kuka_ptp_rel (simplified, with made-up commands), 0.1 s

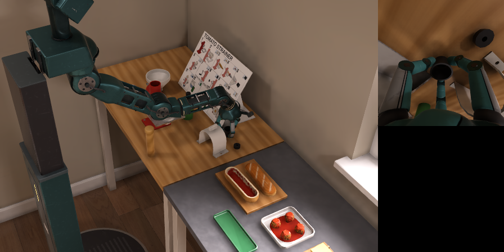R joints 9 47 47 16 -56 155, 678 -73 880, 0 0 -100, -98 -20 0, 29, tips 0 -22 152, 20 12 152, -20 12 152. Torso joints 704. Base. Camera -375 -1477 2335, 40 66 -63, 86 -52 0

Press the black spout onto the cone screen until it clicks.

PTP_REL {A1 0.00, A2 -0.06, A3 2.32, A4 -0.35, A5 -2.18, A6 0.69}
GRIP(13.8)
